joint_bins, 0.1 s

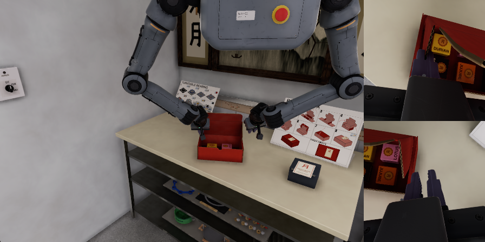R joints 10 31 -89 95 57 -50 26, 334 -118 992, 68 -2 -73, 16 -97 18, 14. L joints 14 35 -83 89 33 -42 57, 385 142 956, 66 -7 -74, -7 -100 3, 2. Torso joints 758. Base. Camera -827 181 1533, 92 5 -39, 5 -100 -2

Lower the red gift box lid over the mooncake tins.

134 138 124 129 113 144 125 124 128 128 128 128 128 128 128 0 128 128 128 128
